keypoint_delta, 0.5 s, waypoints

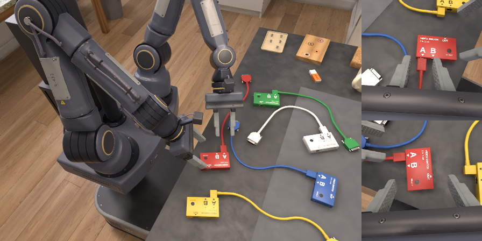R 8 688 418, 54 84 -1, -1 -1 -100, 81. L 83 689 486, 0 69 -72, -100 0 0, 34. Camera 767, -6 79 61, 100 8 0

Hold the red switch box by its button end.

R508510503490505502489507502 L499513494500502503500502503
